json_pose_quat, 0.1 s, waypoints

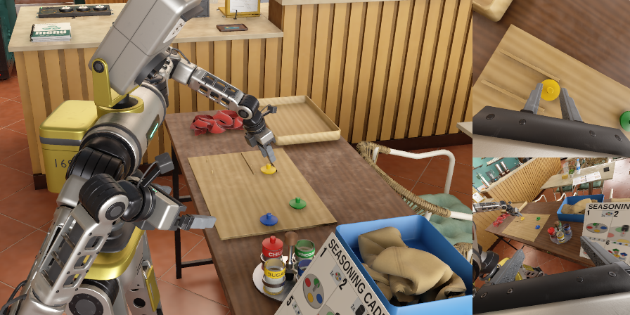R 235 -266 370, 47 74 -48, 80 -59 -11, 110. L 353 555 70, 34 24 -91, 59 -81 0, 34. Base. Camera 416 -1182 949, -9 89 -46, 99 11 2
{"right": {"position": [0.235, -0.266, 0.370], "rotation": [0.272, -0.782, -0.361, -0.430], "gripper": 0.110}, "left": {"position": [0.353, 0.555, 0.070], "rotation": [0.066, -0.929, -0.301, -0.204], "gripper": 0.034}, "base": [0.000, 0.000, 0.000]}

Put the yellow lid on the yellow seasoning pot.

{"right": {"position": [0.234, -0.267, 0.371]}, "left": {"position": [0.352, 0.555, 0.047], "rotation": [0.066, -0.929, -0.301, -0.203]}, "base": [0.001, 0.000, 0.000]}
